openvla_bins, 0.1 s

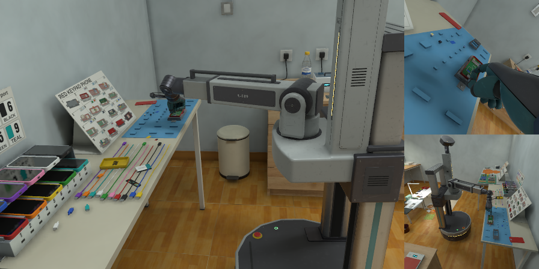R -134 -90 1682, 7 89 44, 11 -45 89, 0, tips 33 78 95, 29 110 116, 5 29 74, -8 26 69, -19 29 65. Base. Camera 1405, -7 -91 -40

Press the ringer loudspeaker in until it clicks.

128 132 128 128 128 128 0 128 128 128 128 128 128 128 128 128 128 128 128 128 128 128 128 128 128
